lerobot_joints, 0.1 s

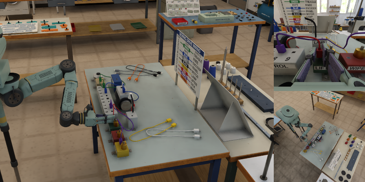R joints -34 101 110 133 -7 -100 66, 770 -137 72, 99 11 -12, 11 -99 0, 18. Torso joints 582. Base. Camera 683 -1609 1060, 14 86 -49, 99 -15 1
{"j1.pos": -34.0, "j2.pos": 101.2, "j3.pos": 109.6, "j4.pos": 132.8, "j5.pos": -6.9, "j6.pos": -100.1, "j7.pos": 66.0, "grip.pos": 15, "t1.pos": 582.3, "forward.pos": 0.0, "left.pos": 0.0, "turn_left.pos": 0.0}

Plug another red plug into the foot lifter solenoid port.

{"j1.pos": -34.1, "j2.pos": 100.4, "j3.pos": 109.9, "j4.pos": 132.4, "j5.pos": -8.0, "j6.pos": -99.0, "j7.pos": 66.1, "grip.pos": 7, "t1.pos": 581.7, "forward.pos": 0.2, "left.pos": -0.1, "turn_left.pos": 0.0}
